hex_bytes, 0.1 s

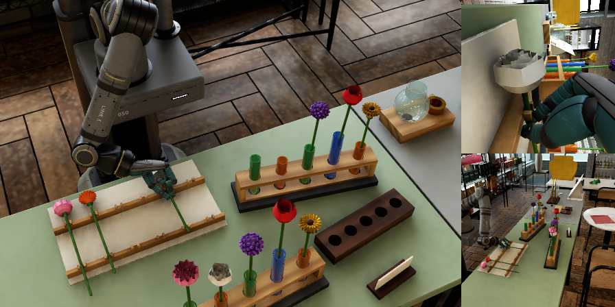R -146 1072 807, 47 74 -48, 86 -26 44, 0, tips 13 31 104, 14 44 106, 6 37 58. Base. Camera 1102, 0 75 66, 100 0 0

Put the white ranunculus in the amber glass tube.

7D78157CD800800800FFF800800800800800800800800800800800800
